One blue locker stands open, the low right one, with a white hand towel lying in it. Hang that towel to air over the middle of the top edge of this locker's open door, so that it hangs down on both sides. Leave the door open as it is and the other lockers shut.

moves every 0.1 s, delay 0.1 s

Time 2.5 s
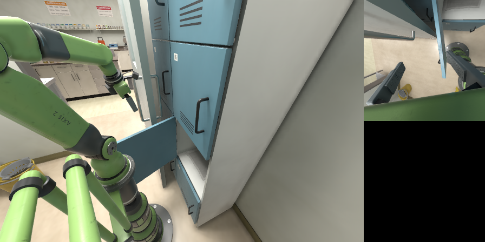C535 R429570386503592540567528431104

hold
R506504501501501500500
R515511503501504499493
R524518504502507498500
R532523505503508497495
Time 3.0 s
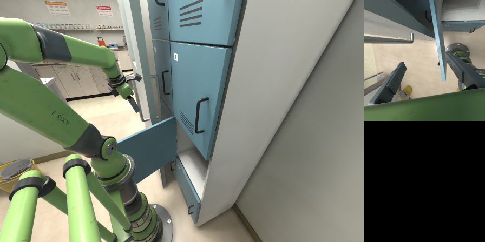C535 R433573387505591540565528429097

R538527506504510497500
R542530506504511497494
R545533506503512498500
R545534506502512498495
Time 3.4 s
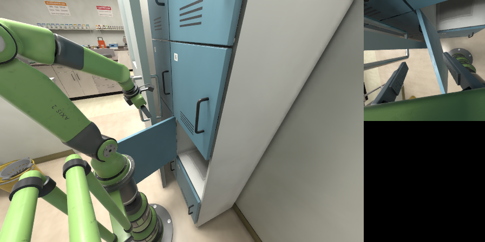C535 R449584389514589544556530422086

R545536505502513498500
R544537504502513497494
R541536503501513497500
R538537501500513497500
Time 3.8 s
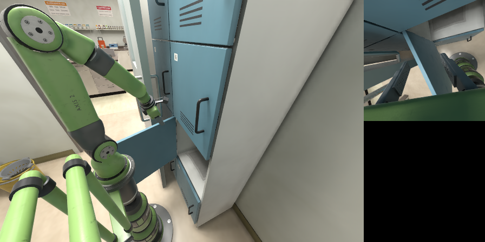C535 R466599391524587543542531414075

R532535501500512497495
R523529500499510496500
R516523498499508496500
R513521497498507496500
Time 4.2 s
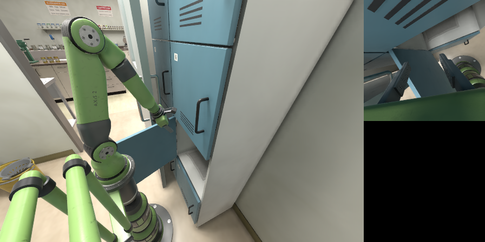C535 R478612392534586538529528409070

R512520498498507496500
R514527498498508495500
R516539497497509492500
R517549496497508489500
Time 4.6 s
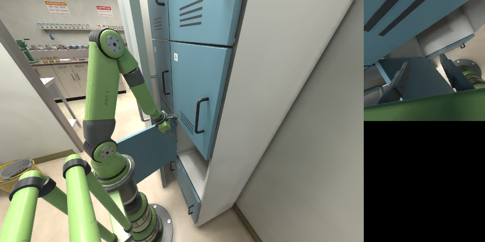C535 R484622391543585531521524405070

R516552495498506488500
R516550494499503489500
R518549493500500489500
R520549493500497489500
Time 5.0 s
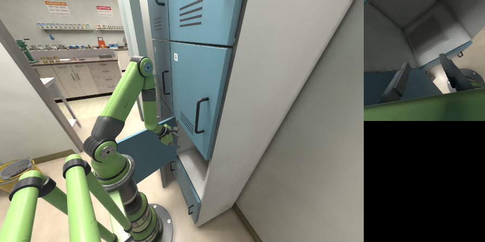C535 R490643388558578525517518403070

R520549494499496490500
R521549498499495490500
R520549503498496490500
R519550507498496490500
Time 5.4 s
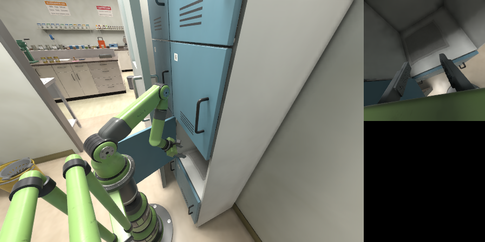C535 R499664387567569528525514404070

R519549510498496491500
R519548512497496492500
R520547514497496493500
R522547514497496494500
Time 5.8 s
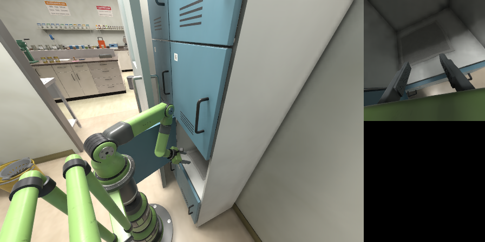C535 R507684391574561529531507405070

R525545513497496495500
R527541512498495496500
R529536510498495498500
R528530507498495500500
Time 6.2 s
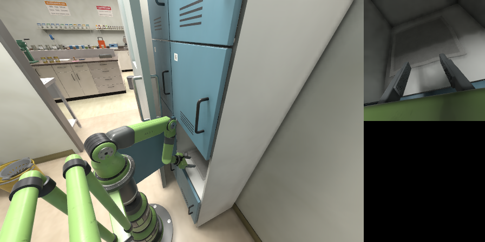C535 R518702396576556532537502407070

R525523506499496501500
R519517504499497501500
R514511502499497501500
R509506501
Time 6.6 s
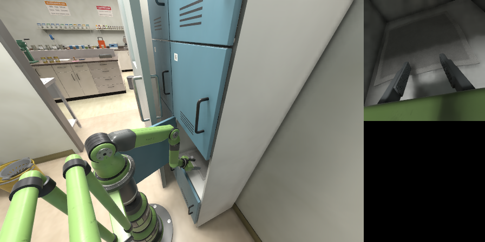C535 R527711398574557535542500409070

hold
R501501500
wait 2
R500501500
R500503500
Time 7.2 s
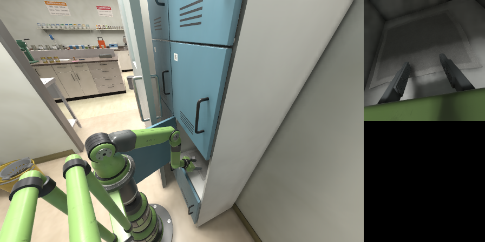C535 R529713398574558535543500410070

R500504500
R500504500
R500504501
R500505500
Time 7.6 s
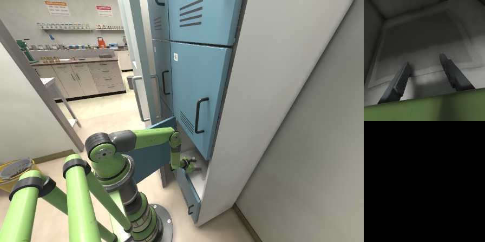C535 R529714398574558535543500410070

R499505500
R500505500
R500505500
R500500500
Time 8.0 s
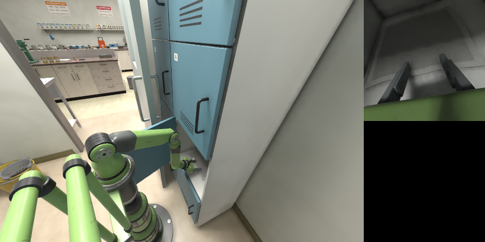C535 R529716398574557535543500410070

R499500499
hold
hold
hold
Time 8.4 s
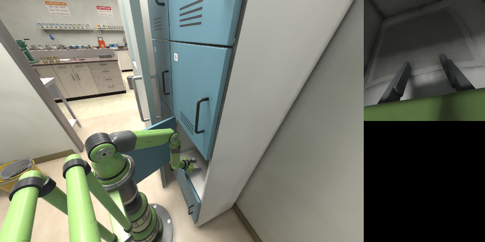C535 R529716398574557535543500410070

hold
R499501499500500500460
R499502499500500500490
R499502500500500500490
R500502500500500500490
R500502500500500500490
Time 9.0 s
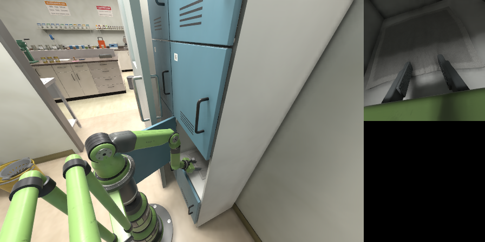C535 R529716398574557536543500410060

R500502499499500501490
R499502499499500501490
R499502499500500500490
R500502500500500500490
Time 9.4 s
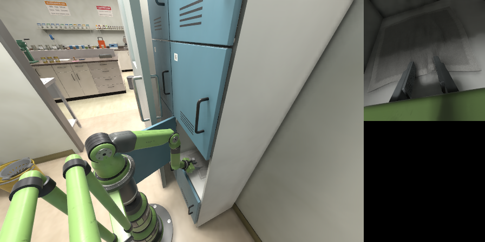C535 R529716398574557535543500410040

R500502500500500500490
R500501500500500500490
R500501500500500500490
R500502500500500501490
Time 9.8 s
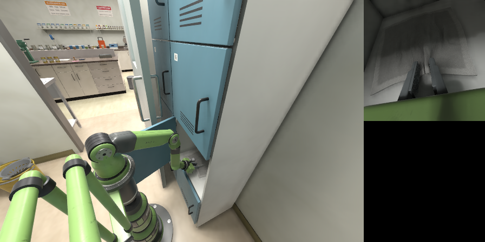C535 R529717398574557536543500410020

R500501500500500500490
R500501500500500500493
R500501500500500500495
hold
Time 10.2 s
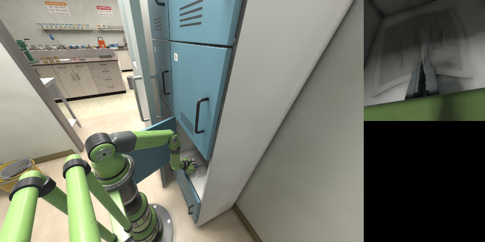C535 R529717398574557536543500410007

hold
R493494500500499499500
R486488501499498498500
R480481503499496498500
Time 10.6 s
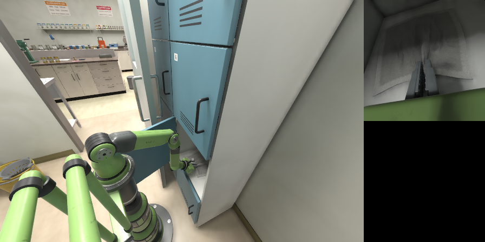C535 R527716398574557536544500410007

R476476503499495498500
R470471503499494498500
R466467504499493498500
R464462505499491499500
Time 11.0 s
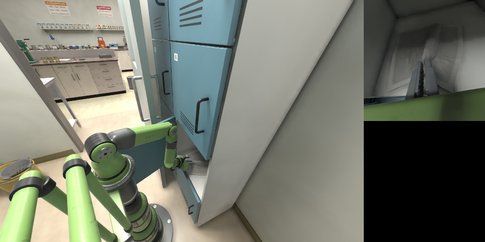C535 R516705399573556541550497414007

R464459505498490501500
R466457505498488502500
R466455505498487503500
R467454505498485504500
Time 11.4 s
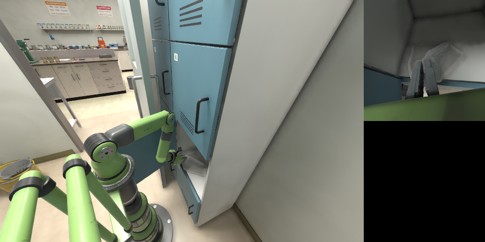C535 R501688401565558549563496422007

R469453504499484504500
R472452502499482505500
R474453501499481505500
R478456499500481505500
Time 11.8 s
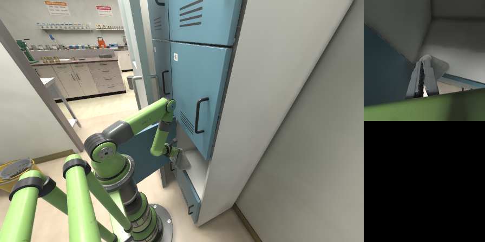C535 R489669402548563561579499438007

R482459498501481505500
R485462497501481504500
R487463496502481504500
R489464494502480503500
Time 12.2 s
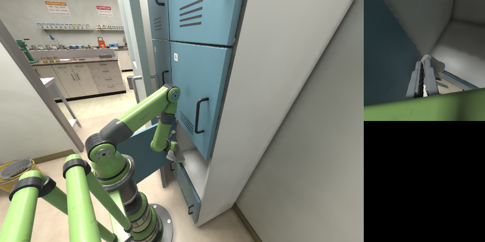C535 R481652401527565571592505461007

R490465493502480502500
R490464492502480502500
R489462491502480501500
R488459489502480500500
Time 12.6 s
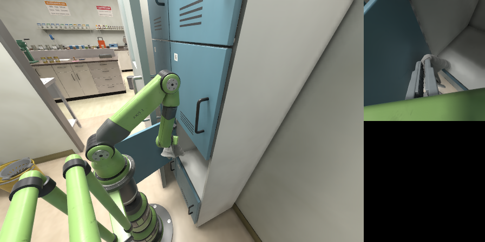C535 R477637398505564577599508487007

R486456487502480499500
R483453485503481499500
R480451483503481498500
R477451481503481498500
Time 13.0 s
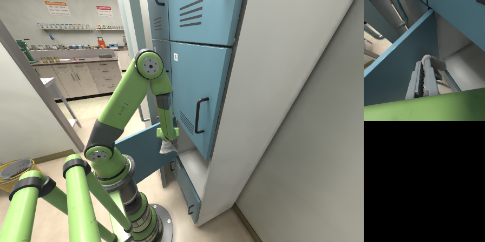C535 R471619392485561578599506514007

R476452481503482498500
R477456482503484499500
R480462484503486499500
R483468487503488500500
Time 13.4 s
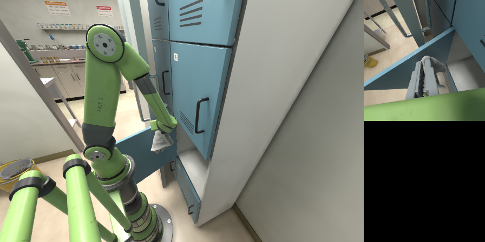C535 R463600384470560574593502536007

R486473490503490500500
R490480492502492500500
R492486494502494500500
R496493497501497500500
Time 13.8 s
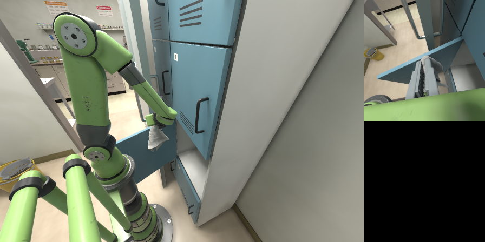C535 R458590380462558572588500547007

R498498499
hold
hold
hold
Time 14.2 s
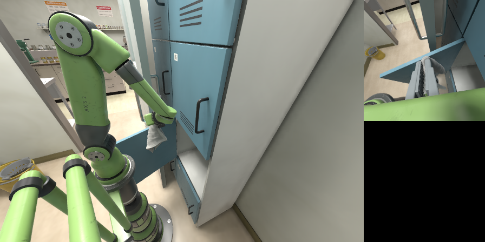C535 R457589379461558572588500548007

hold
hold
R500500500500499500500
hold
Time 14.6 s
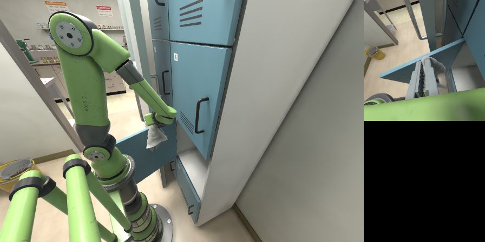C535 R457589379460557572588500548007

hold
hold
hold
hold
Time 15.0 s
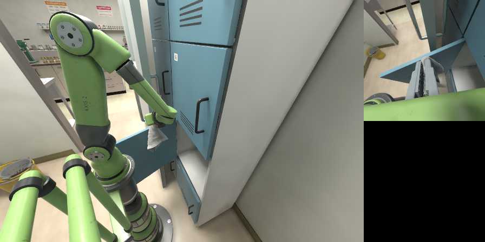C535 R457589379460558571587500549007

hold
hold
hold
hold
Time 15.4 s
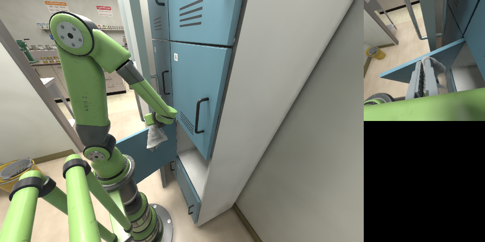C535 R457589379460557571587500549007

hold
hold
hold
hold
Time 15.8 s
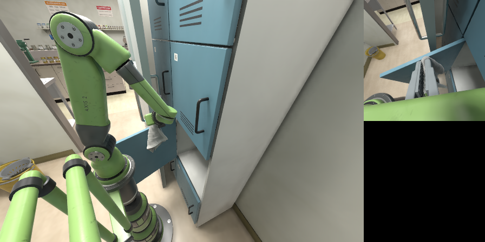C535 R457589379460558571587500549007

hold
hold
hold
hold
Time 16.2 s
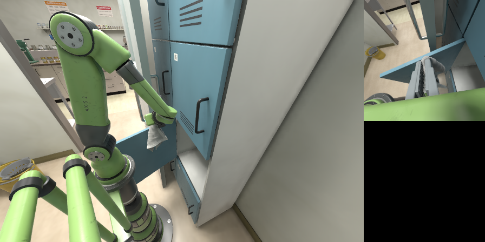C535 R457589379460558571587500549007

hold
hold
hold
hold
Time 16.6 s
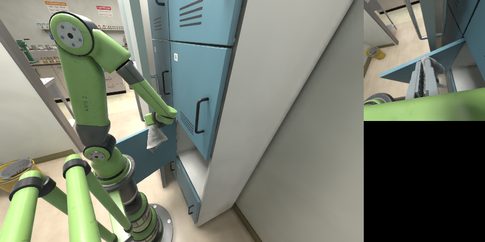C535 R457589379460558571587500549007

hold
hold
hold
hold
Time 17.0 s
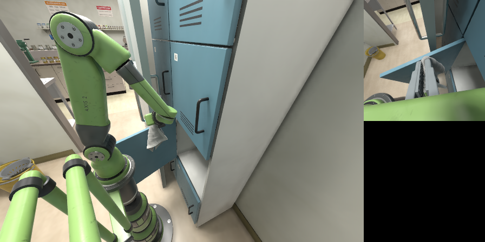C535 R457589379460558571587500549007

hold
hold
hold
hold
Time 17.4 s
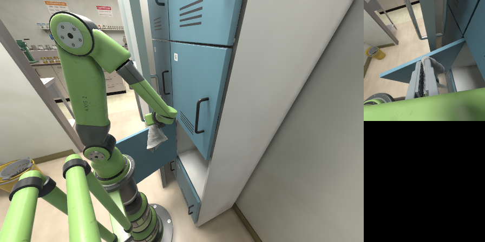C535 R457589379460558571587500549007

hold
hold
hold
hold
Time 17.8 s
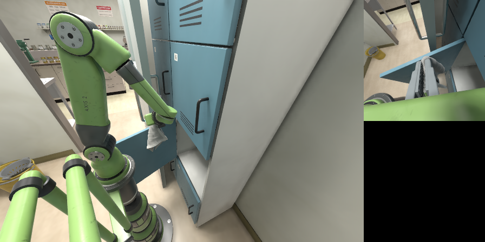C535 R457589379460558571587500549007

R493499506500497500500
R485498514500493500500
R479498520500490500500
R475499524500490500500
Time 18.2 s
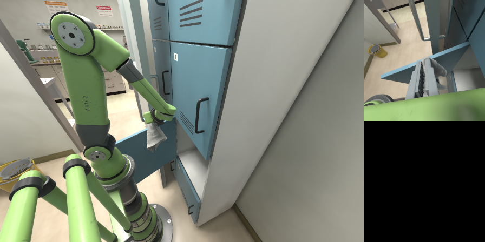C535 R453588383456558569584500554007

R472501527500490500500
R471504529500491500500
R471508529500494499500
R472513528498497498500
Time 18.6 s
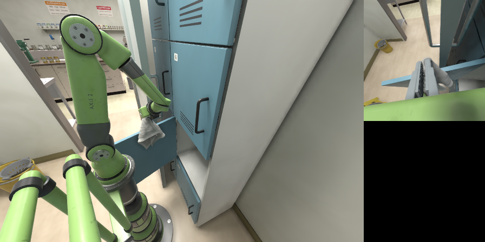C535 R441589394447558562576500565007

R474519526496499497500
R477525524495500495500
R480531521494500495500
R484533516494500495500
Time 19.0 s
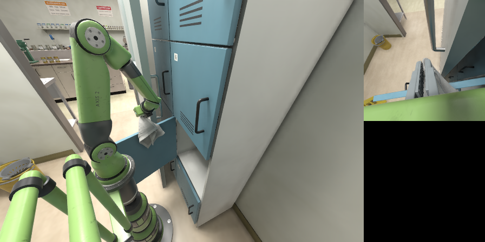C535 R431598405450564558575500566007

R488533511494500494500
R492529507493500494500
R496523504494500494500
R499517503495500495500
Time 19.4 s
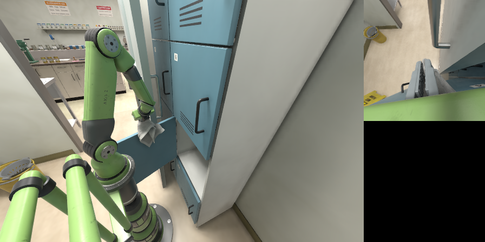C535 R426611409455573551575500566007

R499509500
R499503500499500499500
hold
hold
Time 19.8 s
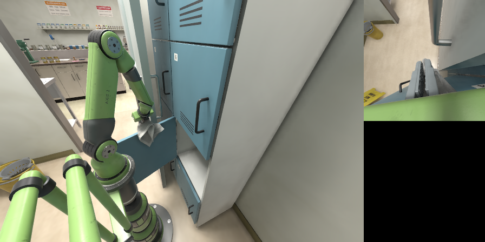C535 R426614410458577549575500566007

hold
hold
R500500500500500500529
hold
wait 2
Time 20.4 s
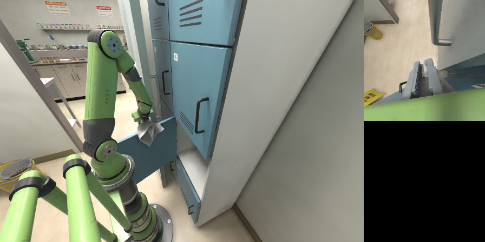C535 R426614410458577549575500566021

hold
hold
R500496500500500500510
R500486500500500501500
